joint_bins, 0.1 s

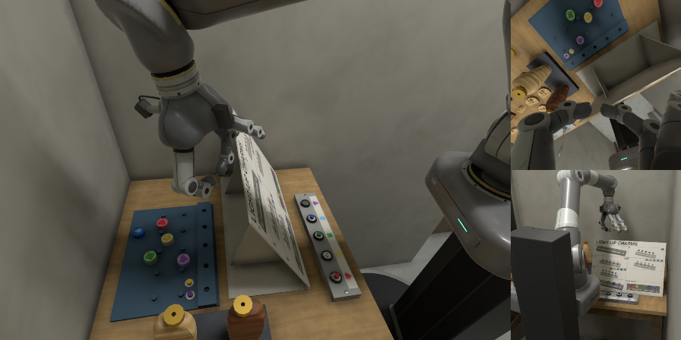R joints -30 40 -34 73 -15 103 78, 636 89 1123, -21 -6 -97, -38 -91 14, 13, tips 0 -19 158, 30 123 159, 0 17 160, -30 125 157. Torso joints 807. Base. Camera 559 451 1451, 2 -77 -64, -100 -6 4

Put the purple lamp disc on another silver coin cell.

132 141 130 110 129 135 128 22 128 128 128 128 128 128 128 128 128 128 128 128 128 128 128 128
